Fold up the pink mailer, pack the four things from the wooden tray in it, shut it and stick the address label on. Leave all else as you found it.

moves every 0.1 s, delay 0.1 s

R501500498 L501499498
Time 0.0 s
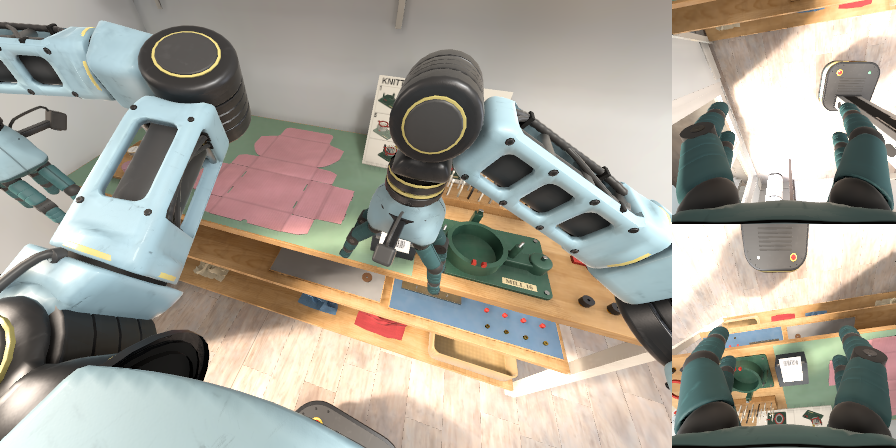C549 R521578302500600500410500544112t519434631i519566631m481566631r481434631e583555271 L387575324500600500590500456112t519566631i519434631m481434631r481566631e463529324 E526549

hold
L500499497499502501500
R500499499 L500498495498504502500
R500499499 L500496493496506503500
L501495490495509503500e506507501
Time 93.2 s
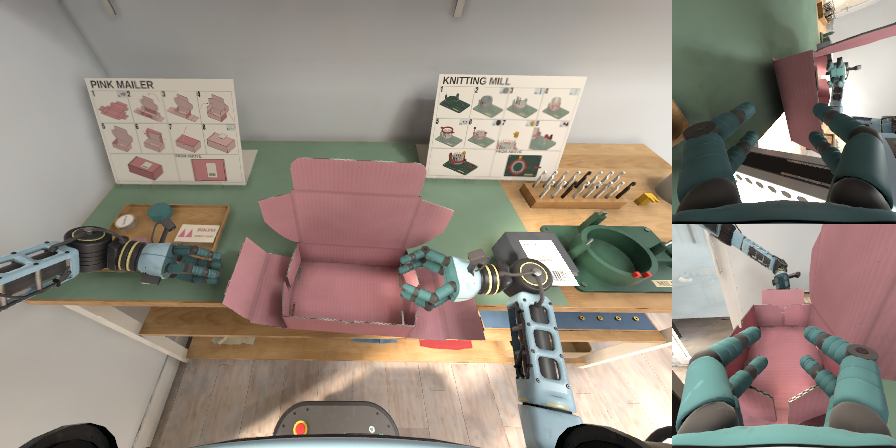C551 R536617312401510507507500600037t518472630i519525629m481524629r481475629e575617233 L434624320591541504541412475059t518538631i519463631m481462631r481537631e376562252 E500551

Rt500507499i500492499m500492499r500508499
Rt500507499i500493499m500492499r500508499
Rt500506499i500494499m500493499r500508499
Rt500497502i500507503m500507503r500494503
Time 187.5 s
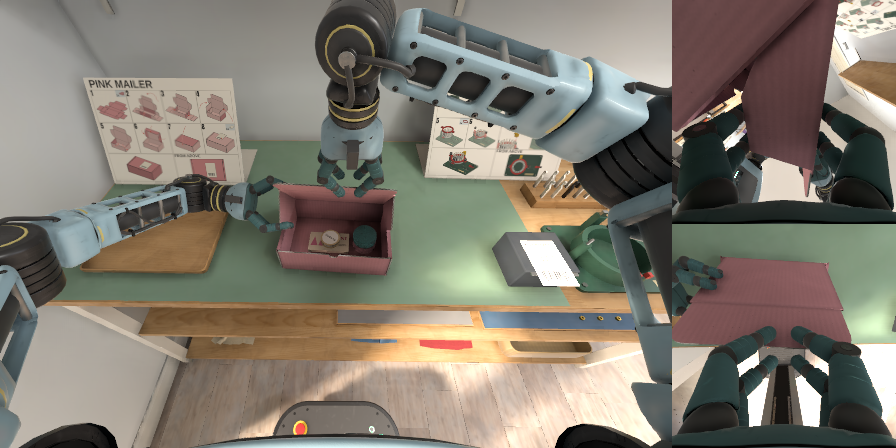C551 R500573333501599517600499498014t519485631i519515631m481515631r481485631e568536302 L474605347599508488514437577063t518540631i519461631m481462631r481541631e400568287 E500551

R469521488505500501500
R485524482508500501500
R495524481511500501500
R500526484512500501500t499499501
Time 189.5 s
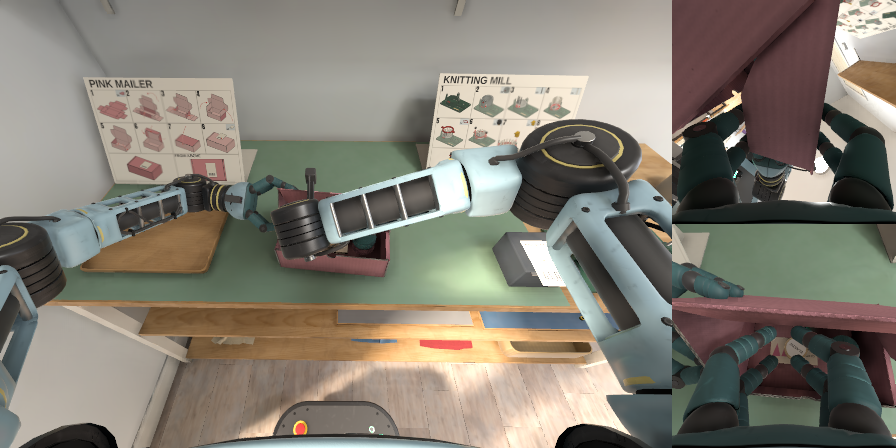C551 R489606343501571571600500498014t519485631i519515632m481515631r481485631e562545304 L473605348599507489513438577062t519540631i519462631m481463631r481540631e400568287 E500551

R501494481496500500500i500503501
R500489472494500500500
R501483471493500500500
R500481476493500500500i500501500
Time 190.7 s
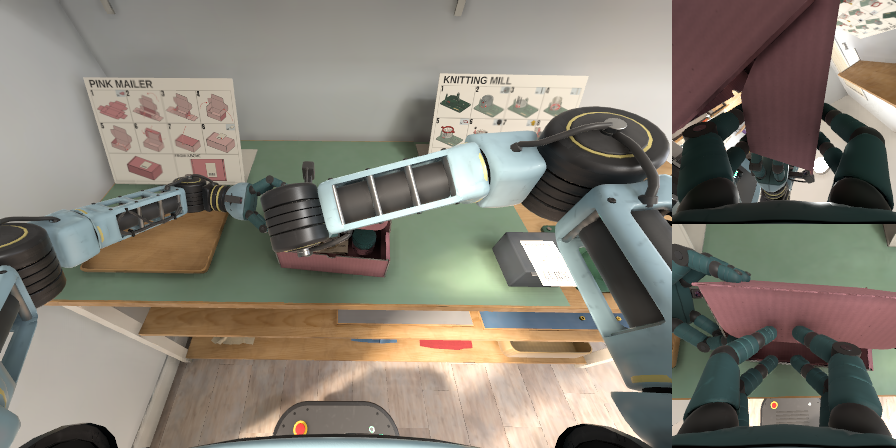C551 R489598332501579562600500498015t519485631i519516631m481515631r481485631e564542303 L473605348599507489514438577062t518540631i519462631m481463631r481540631e400568287 E500551

Lt500499500i500500499m500501500r500501500
Ri500499500 Lt500502500i500498500m500498500r500502500
Lt500504500i500496500m500496500r500504500
Ri500499500 Lt500508500i500491500m500489500r500507500
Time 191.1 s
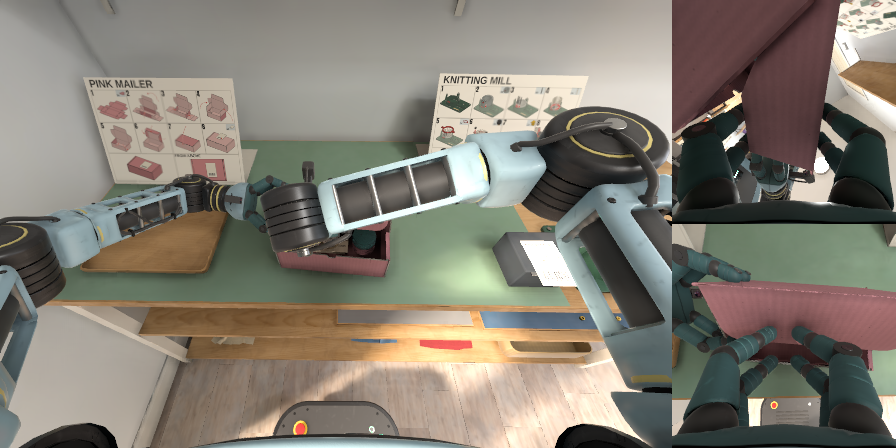C551 R489598332501579562600500498014t519485631i519516631m481515631r481485631e564542303 L473606348599508488514437577066t519542631i519460631m481461631r481543631e400568287 E500551

Lt500508500r500508500
Lt500504500m500493500r500504500
Lr500501500
L498499500500506503500t500499500i500499500
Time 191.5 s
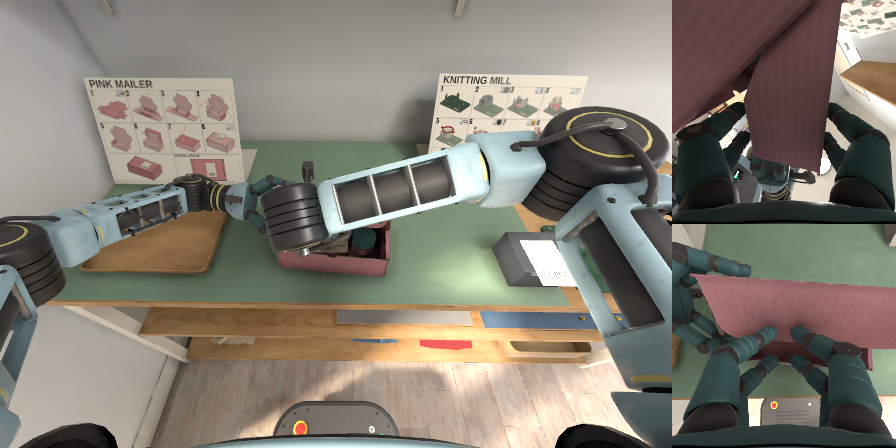C551 R489598332501579562600500498013t519485631i519515631m481515631r481485631e564542303 L473606348599508488514437577081t518549631i519453631m481452631r481549631e400567287 E500551

L494499502500517507500t500499500
Ri500500501 L492499503501523512500
L492500501504523514500
R499505495499502500500 L493502498508519514500r500498500
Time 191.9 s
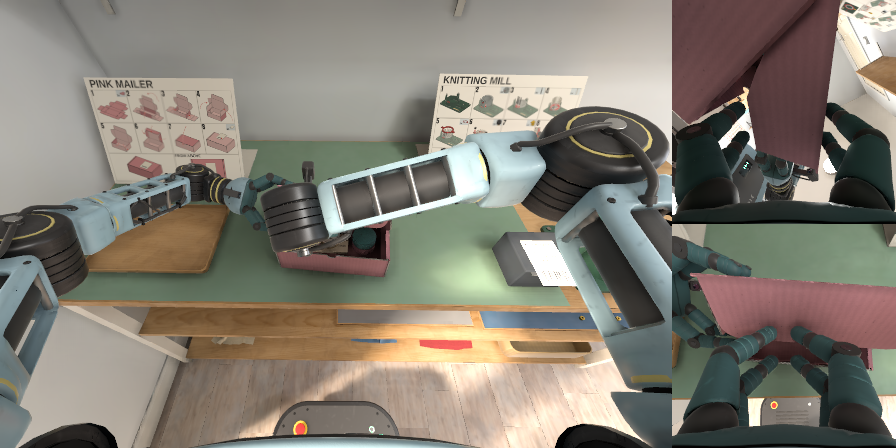C551 R489598332502579562600500498013t519485631i519514631m481515631r481485631e564542303 L471606348594517471533439572081t518549631i519452631m481452631r481550631e412566295 E500551

R494515488498507500500 L494506495512516512500
R492523484498508500500 L495509492516513511500r500495501
R494527485498506500500i500501500 L495512492519511510500t500498500r500495501
R498526489497503501500 L496513492521510510500r500494501
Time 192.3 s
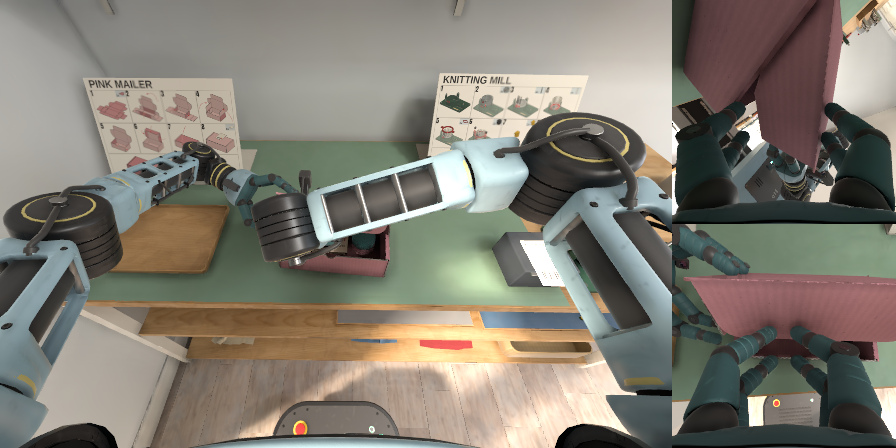C551 R487604328506580560600499491013t519485631i519514631m481515631r481485631e558545304 L468608347584535458554436555081t518549631i519452631m481452631r481551630e415563297 E500551

R500525492497501501500i500501500 L496513493522509510500r500494501e485482497
R501522494 L497513494522508511500r500494501e484479496
R501520493 L497513495522507511500t500497501r500493501
R500516492 L497514495522506511500
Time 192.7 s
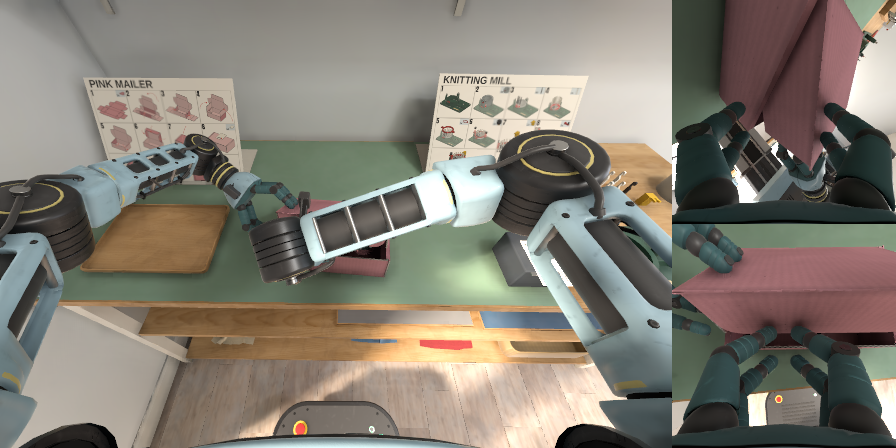C551 R487612325506582558599500490014t518485631i519515631m481515631r481485631e557550304 L467614345574555462566432531081t518549631i519452631m481452631r481550631e409556295 E500551

R500512491 L497514495521505511500r500493501
R509501485499500501500t500493499i500507499m500506500r500494500 L497515496521504510500r500493501
R526483476498501501500t500491499i500508499 L498515497521503508500r500493501
R546474476495505503500i500508499 L499515498521502507500
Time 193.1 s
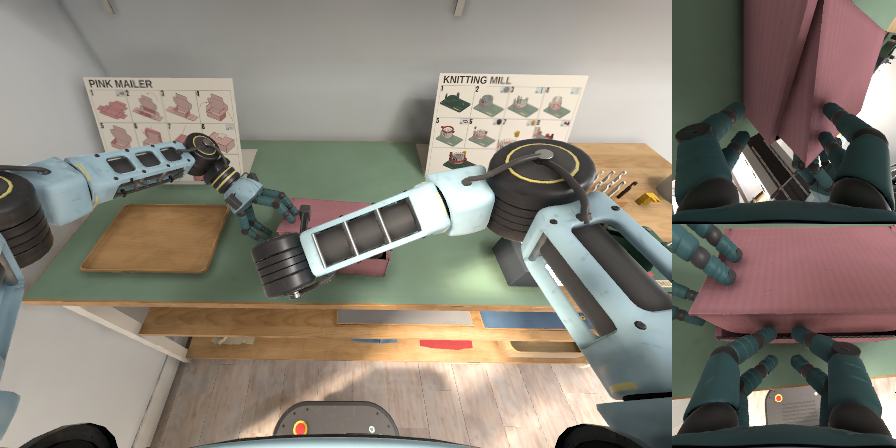C551 R488615322506582557599500490019t518482631i519518631m481517631r481483631e559550304 L466619344565571474575435510080t518548631i519452631m481452631r481548631e403551292 E500551

R564478483491510505500t500498500i500503500 L500515498520501506500
R575486494488515508500i500500501 L500513499518500504500
R580491500486518509500t500502501 L500512499515500502500r500495500
R582493502485519509500i500498500e588498459 L500510499511500500500r500496500
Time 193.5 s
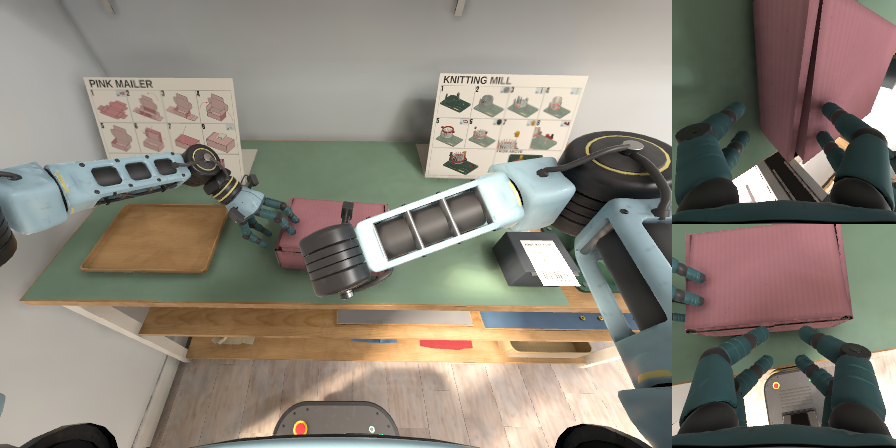C551 R510609317505588548597506478028t518478631i519522631m481521631r481479631e585548299 L465624345560579490579439494079t518547632i519452631m481452631r481547632e397550288 E500551

R582494502486519510500i500499500e584498447 Lt500499499
R582496499488520511500 L500496499
R581498494490522512500 L501483500501500501500r500497500
R581500488491523514500 L502474503500500504500t500501500
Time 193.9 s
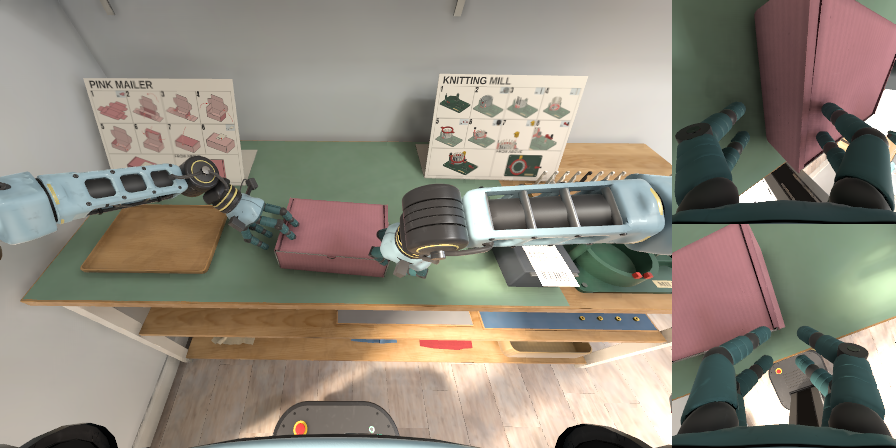C551 R537608317502595533589513456026t518479631i519521631m481521631r481479631e613549278 L465626345560580496579440490078t518546631i519452631m481452631r481545632e396550286 E500551

R581501482489524516500 L504470508500500508500r500502499
R581503477491523522500 L506471513500500512500r500504499
R580505473497521528500e520508371 L508473518500500516500r500504500
R579506471509521532500e498510358 L509474521500500519500e536473520
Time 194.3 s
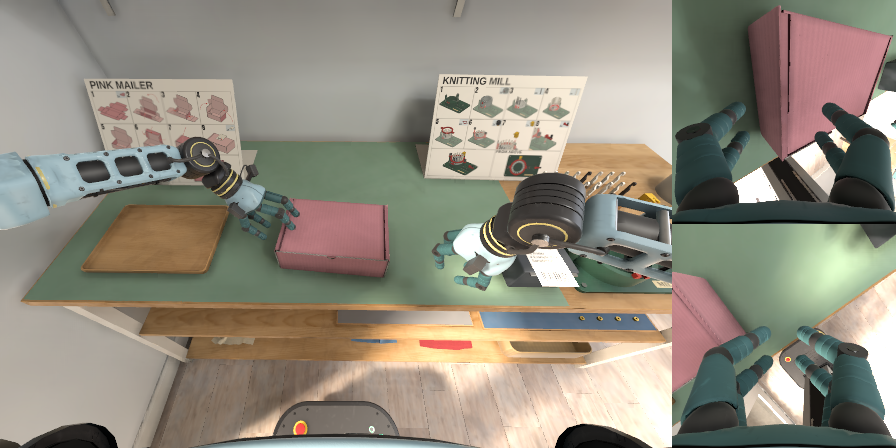C551 R564609311488597522569524432026t518479631i519521631m481521631r481479631e628551241 L466617348552585496585448490079t518548631i519452631m481452631r481546631e400543290 E500551

R578506470522523531500e471512356 L510475521500499520500e541473520
R577507472530528523500e451512371 L508478518501499517500
R576511475533535512500e442507399
R572517481528539504500e455490437
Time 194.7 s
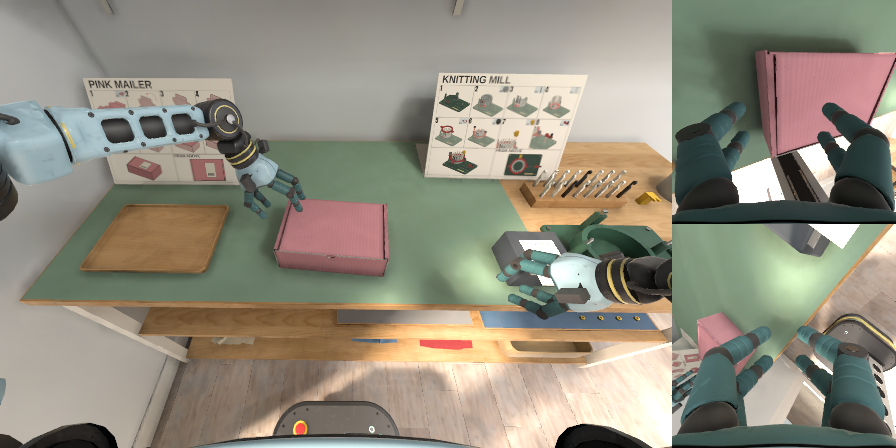C551 R590610303467579551534560428026t518479631i519521631m481521631r481479631e614554196 L468608355533594496594467491080t518548631i519452631m481452631r481548631e411535295 E500551

R566524488521540499500e478478473 L499499501500500501500
R556526494514535498500e490494489 Le502500501
R535519497508523498500e495508496 L500500500
R516509498504511499500e496510496
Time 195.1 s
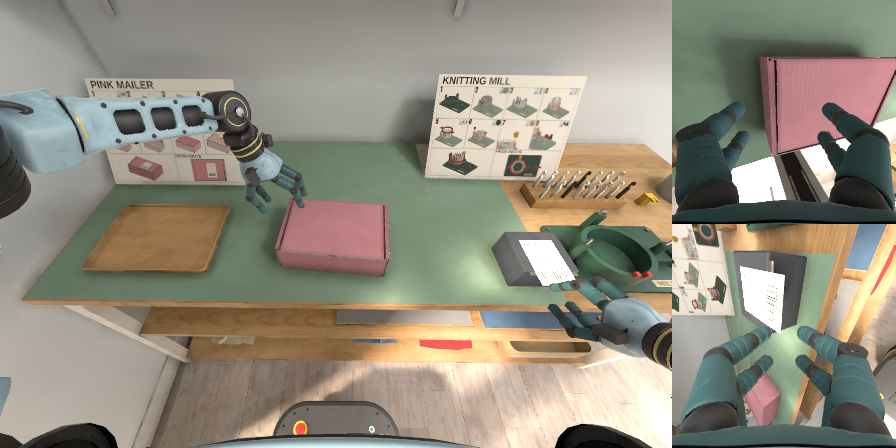C551 R614618300496563577503577437026t518479631i519521631m481521631r481479631e609552188 L469608356531595496595469491080t518548631i519452631m481452631r481548631e413535296 E500551

Re498506498
hold
hold
R500499500
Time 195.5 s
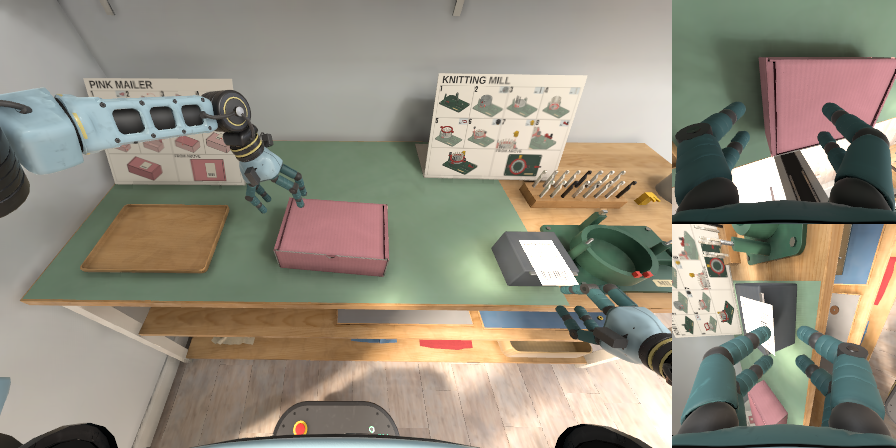C551 R616619300501562579500579438026t518479631i519521631m481521631r481479631e608553188 L468607356531595496595469491080t518548631i519452631m481452631r481548631e412534296 E500551

hold
hold
L498500500
hold
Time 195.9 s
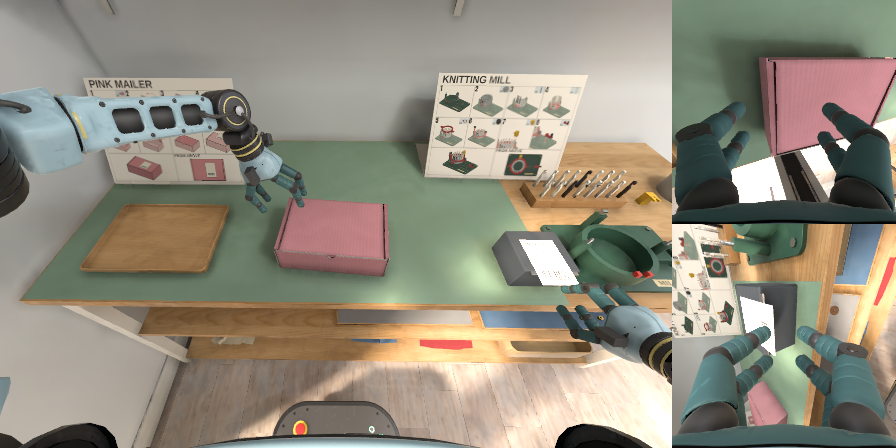C551 R616619300501562579500579438026t518479631i519521631m481521631r481479631e608553188 L468607356531595496595469491080t518548631i519452631m481452631r481548631e412534296 E500551

hold
L499499499
hold
hold
R499500501501500500500t500502500i500499500m500499500
